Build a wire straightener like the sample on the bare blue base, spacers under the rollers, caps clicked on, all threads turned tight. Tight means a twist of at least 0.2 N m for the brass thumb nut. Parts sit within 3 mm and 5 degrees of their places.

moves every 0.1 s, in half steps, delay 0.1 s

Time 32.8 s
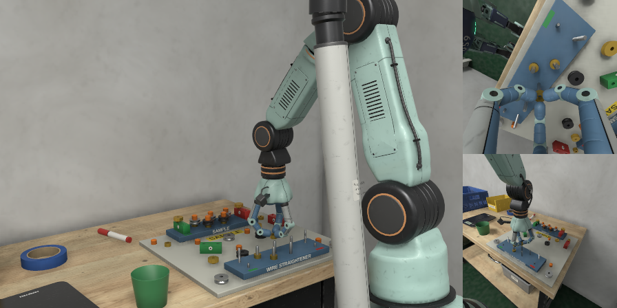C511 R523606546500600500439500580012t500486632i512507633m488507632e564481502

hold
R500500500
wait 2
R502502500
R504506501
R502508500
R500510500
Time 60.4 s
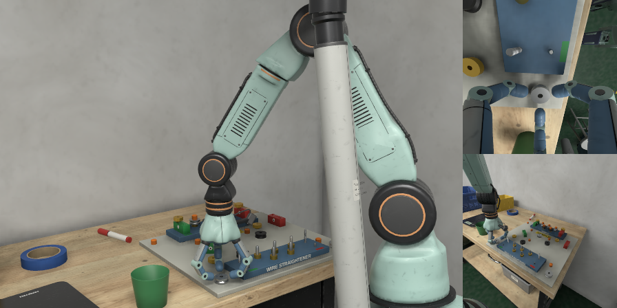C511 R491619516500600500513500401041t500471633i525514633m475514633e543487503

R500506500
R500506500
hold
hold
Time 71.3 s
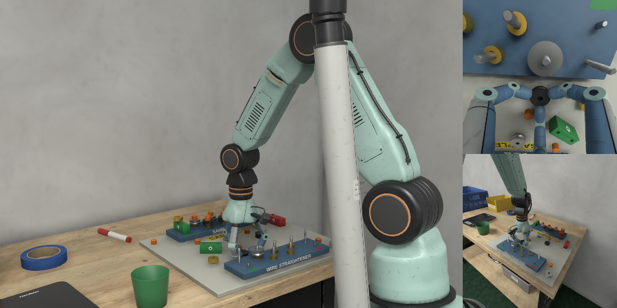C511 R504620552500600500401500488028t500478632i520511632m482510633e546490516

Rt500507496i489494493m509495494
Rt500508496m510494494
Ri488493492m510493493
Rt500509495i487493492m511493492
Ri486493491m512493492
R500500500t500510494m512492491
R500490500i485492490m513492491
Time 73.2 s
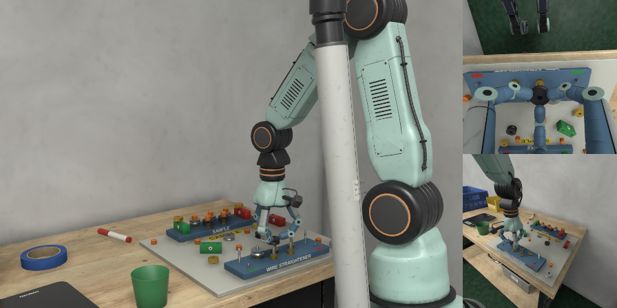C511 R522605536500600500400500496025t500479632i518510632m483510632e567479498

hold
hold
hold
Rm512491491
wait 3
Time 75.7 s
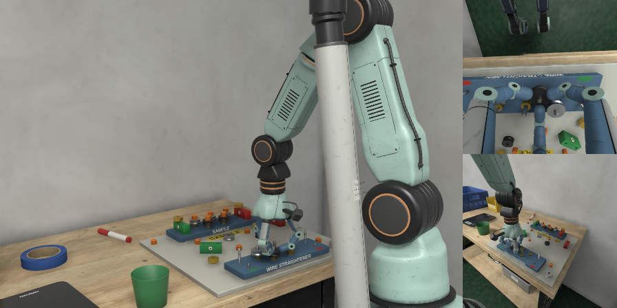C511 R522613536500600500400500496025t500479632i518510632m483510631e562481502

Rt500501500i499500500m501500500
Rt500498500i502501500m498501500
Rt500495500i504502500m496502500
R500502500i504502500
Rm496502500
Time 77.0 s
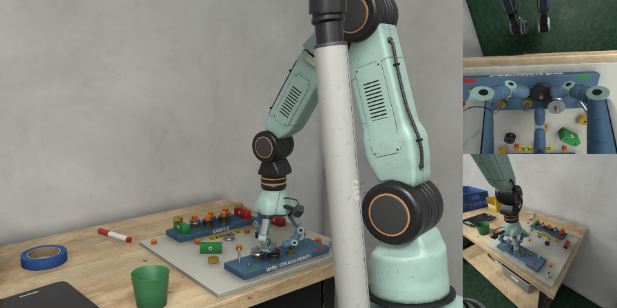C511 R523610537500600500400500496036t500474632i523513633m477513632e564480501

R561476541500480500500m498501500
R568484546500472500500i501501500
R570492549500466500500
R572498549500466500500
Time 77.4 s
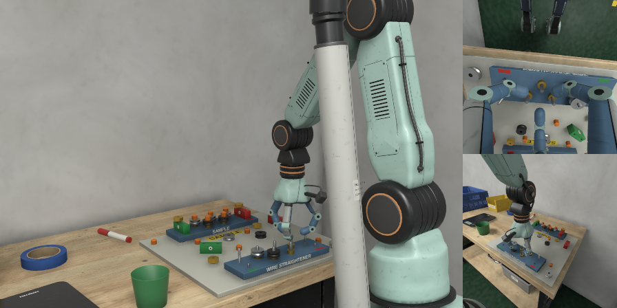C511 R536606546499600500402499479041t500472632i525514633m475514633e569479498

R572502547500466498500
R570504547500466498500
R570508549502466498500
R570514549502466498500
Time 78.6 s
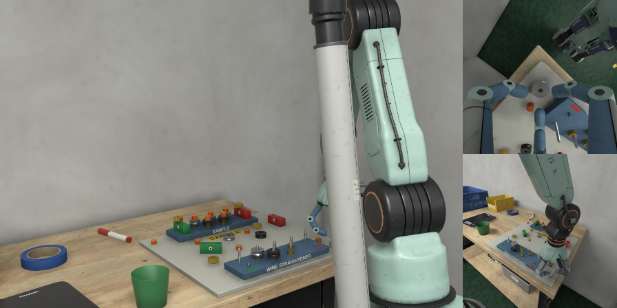C511 R565615566500600500432499427041t500472632i525514633m475514633e569483513

hold
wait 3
R500508500
R500516498
R500518498
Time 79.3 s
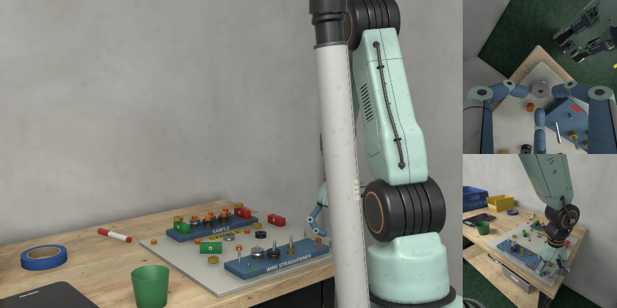C511 R565616566500600500432500427041t500472632i525514633m475514633e569483514

R500516500
R500512500
R500510500
R500508500
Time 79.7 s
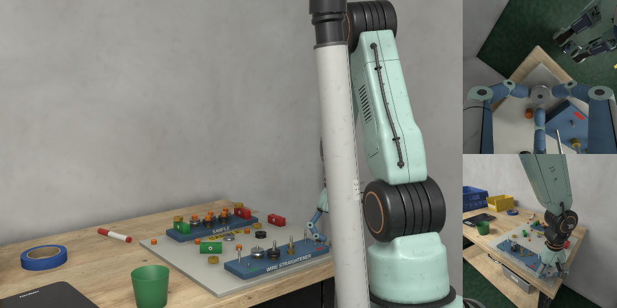C511 R565619565500600500432500427041t500472632i525514633m475514633e569484517

R500506500
hold
hold
Rt500505501i495497500m504498500
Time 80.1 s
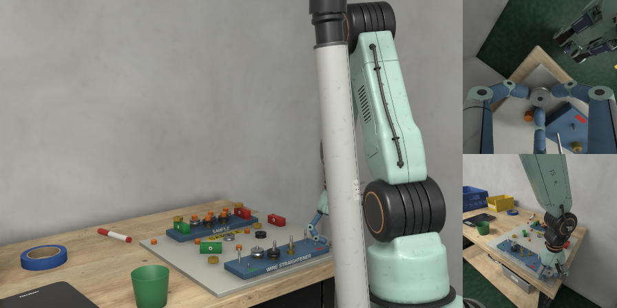C511 R565620565500600500432500427041t500472632i525514633m475514633e568485518

hold
Rt500505500m504498500
Rt500504500i495497500m504498500
Ri495497500m504498500
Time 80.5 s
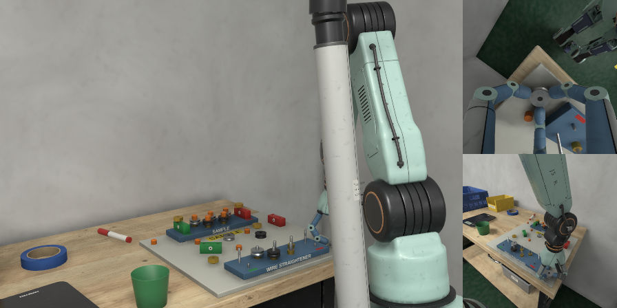C511 R565620565500600500432500427031t500477633i520512633m479512633e568485518

Rt500503500i499500500m504498500
Rt500499499i498499498m501499499
Rt500503497i492495495m507496496
Rt500508495i486492491m512493492
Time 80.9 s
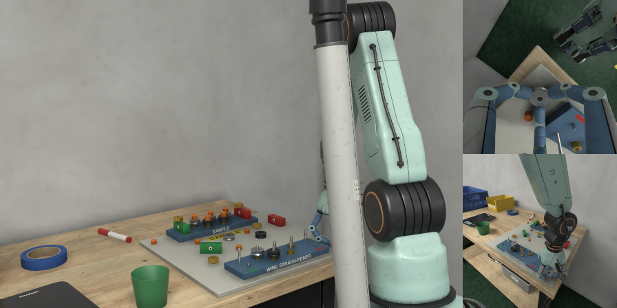C511 R565620565500600500432500427028t500478633i519511633m481511633e568485518

Rt500508495i488493492m511494493
Ri490494493
Rt500507496
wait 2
R500486500
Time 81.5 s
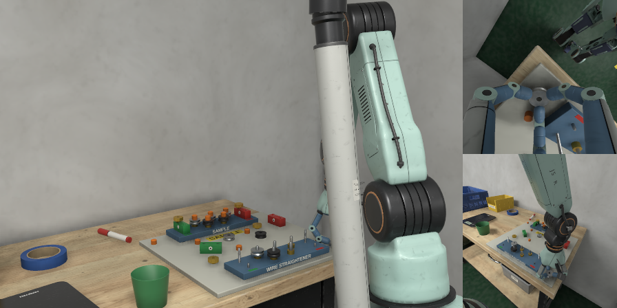C511 R565620565500600500432500427026t500478632i517510632m482510632e568485518

R496468499500498498500
R479444492500494498500
R459428481500490500500t500508496i490492494m511494493
R433436468500484500500t500509494i489491492m513493491
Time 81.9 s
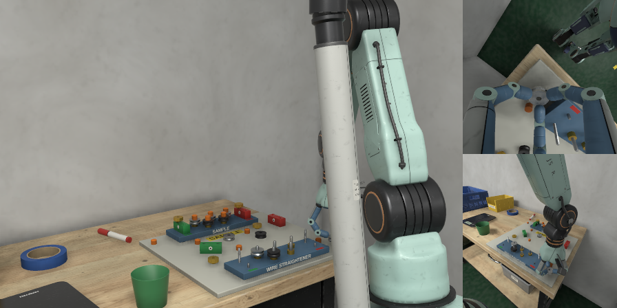C511 R564614565500600500433500425025t500478632i517510632m482510632e569482512

R415460458498480500500t500510494i487490491m514493490
R403482456498478500500t500511493i487490490m515492490
R401494455500476502500
R405502454500476502500
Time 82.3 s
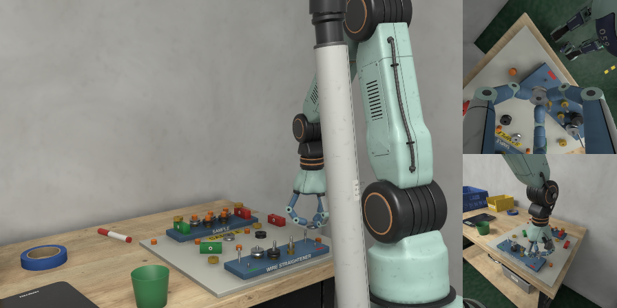C511 R546604556501600500444501417025t500478632i517510632m482510632e569479500

R413506458498478502500
R429510467498482502500
R447510477500486502500
R470510486
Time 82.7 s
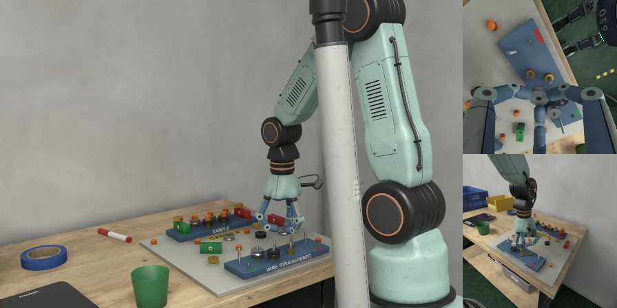C511 R528605548502600500458501409025t500478632i517510632m482510632e566480501

R487508493
R496506497
hold
hold
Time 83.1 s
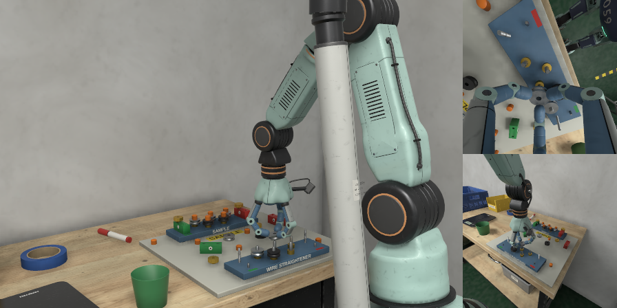C511 R524606546501600501461501408025t500478632i517510632m482510632e564481502

hold
hold
R500500500499500504500i488489490m515492489
R500502500500500508500
R500504500502500511500
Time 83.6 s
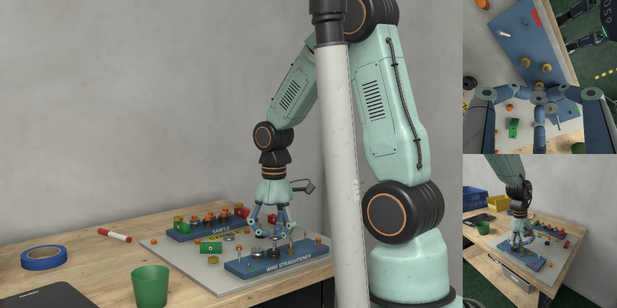C511 R524606546500600500461500408025t500478632i517510632m482510632e564480502

R500504498502500511500
R500506498502500509500
R500508500
R500508500
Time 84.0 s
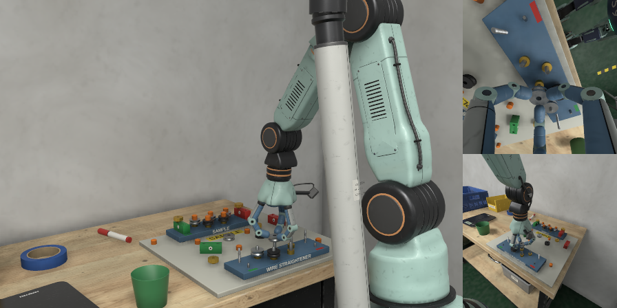C511 R524607546492600502461498408025t500478632i517510632m482510632e566480501

R500508500
R500508500
R500510500
R500510500
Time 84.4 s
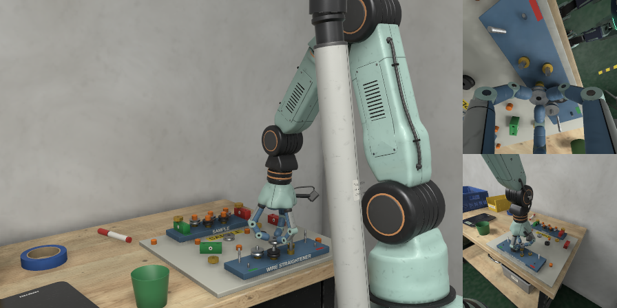C511 R524609546492600502461499408025t500478632i517510632m482510632e565480502

R500508500
R500508500
R500510500
R500510500i488488491m514491489
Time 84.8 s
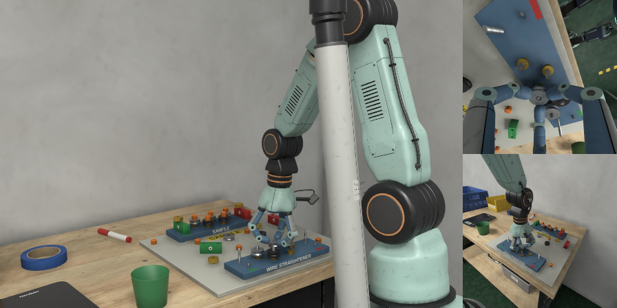C511 R524611546492600502461499408025t500478632i517510632m482510632e564481503

R500508500
R500506500
hold
hold
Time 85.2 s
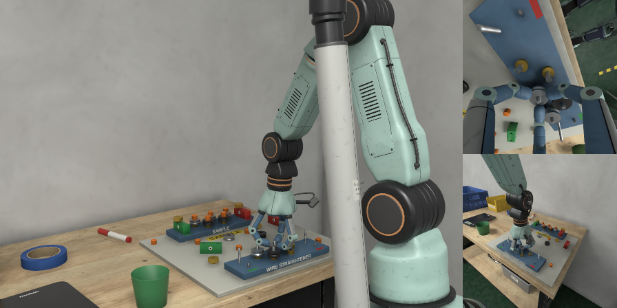C511 R524613546492600502461499408025t500478632i517508632m482509632e563481505

R500500500
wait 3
Rt500507496i493494495m509495494
Rt500501499i499499499m502499499
Rt500498500i501501500m499501500
Rt500496500i503502500m496502500
Rt500494501i507504500m494503500
Rt500495500i507504500m495503500
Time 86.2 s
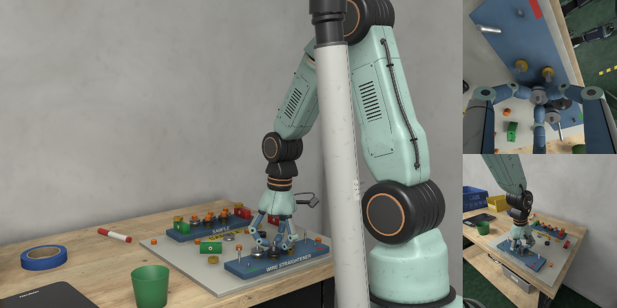C511 R524613546492600502461499408028t500476632i518509632m481510632e563481504

Rt500499500i504503500
hold
Rm500501500
hold
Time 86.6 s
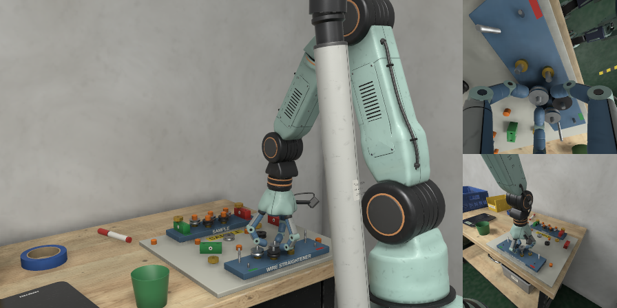C511 R524613546492600502461499408038t500473633i524513632m477513632e563481505

R500496502
R500488502498500498500
R497478516497502495500t500499500i501501500m499501500
R493470545497504493500
R489470575499508494500
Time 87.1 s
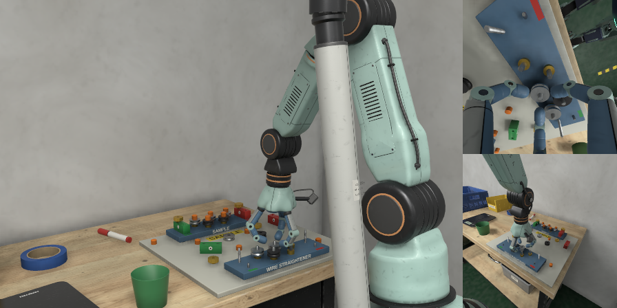C511 R524610547494600501461498408038t500473633i524513632m477513632e563481504

R486482591499514496500t500499500
R485494597499516496500
R484502601499518494500
R486512597499518496500
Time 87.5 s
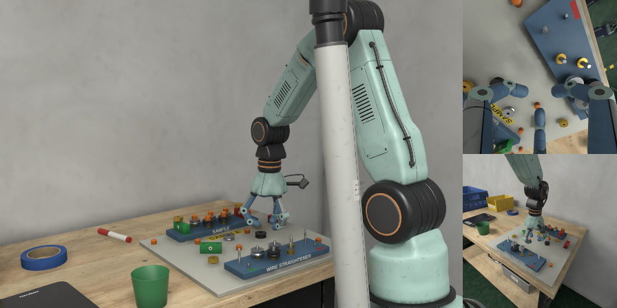C511 R521606565497600500453498412040t500472633i525514632m476514632e559485513

R488524587500518498500
R490530569502516498500
R494534542502512500500
R496530518502508500500
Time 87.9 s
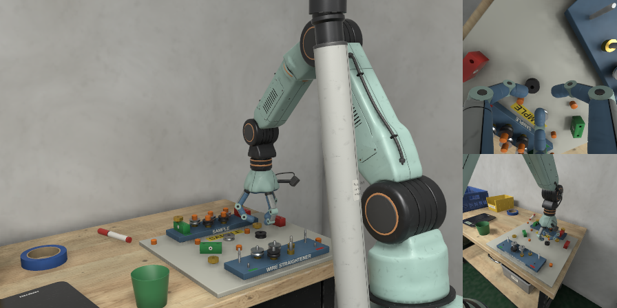C511 R518610584500600499442499419040t500471633i525514632m476514632e552493527

R499520506
R500510502
hold
hold
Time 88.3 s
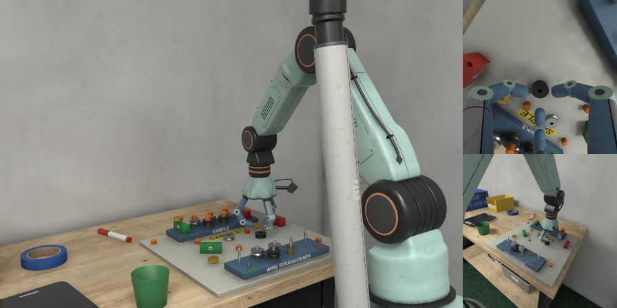C511 R518615587500600500439500421040t500471633i525514632m476514632e550496530

hold
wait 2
R500508500
R500516498
R498516498
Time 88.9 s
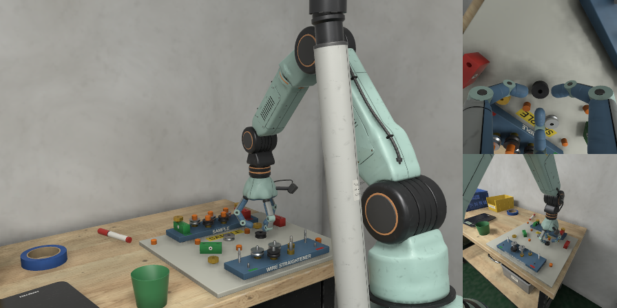C511 R518616587500600500439500421040t500471633i525514632m476514632e550496530

R498514500
R500512500
R500510500
R500508500
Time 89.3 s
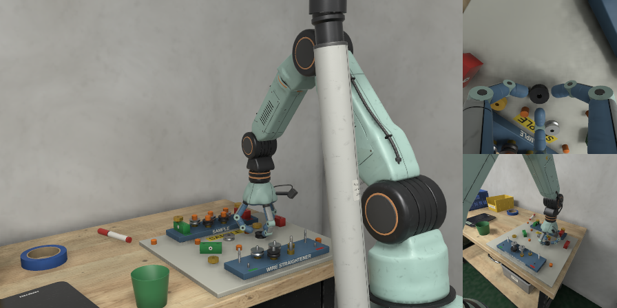C511 R518619586500600500439500421040t500471633i525514632m476514632e549497532

R500506500
hold
hold
Rt500506500i496498500m504498500
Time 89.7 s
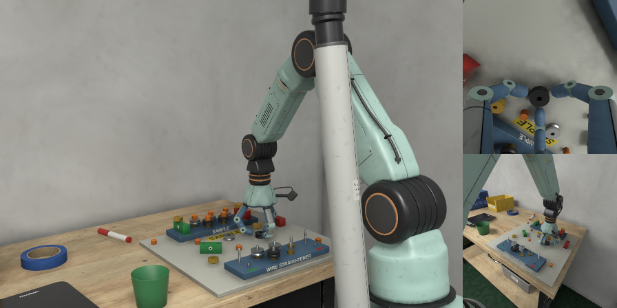C511 R518620586500600500439500421040t500471633i525514632m476514632e549498532

hold
Ri496498500
Rt500503500i496498500m504498500
Rt500502500i496498500m504498500
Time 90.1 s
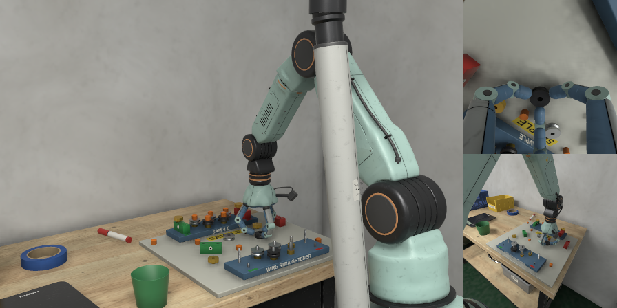C511 R518620586500600500439500421031t500477633i521512632m479512632e549498532

Rt500503500i496498500m504498500
Rt500500499i498499499m502499499
Rt500504496i492496495m508495495
Rt500509493i486492490m513492490
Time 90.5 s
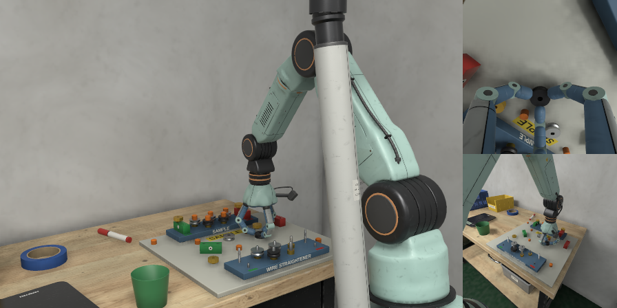C511 R518620586500600500439500421028t500478633i519511633m481511633e549498532

Rt500511493i485491489m515492489
Rt500510494i486492490
Rm515493490
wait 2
R500494500
